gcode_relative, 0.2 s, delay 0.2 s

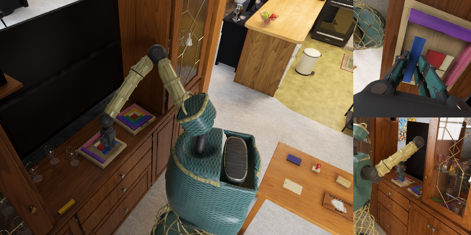R 601 -181 974, 0 0 -100, 93 -37 0, 23. Base. Camera 100 822 2307, 7 -71 -70, -98 -17 8

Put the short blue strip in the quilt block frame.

G91 G1 X0.3 Y1.1 Z-7.7 A0.0 B0.0 C0.0 S17.3
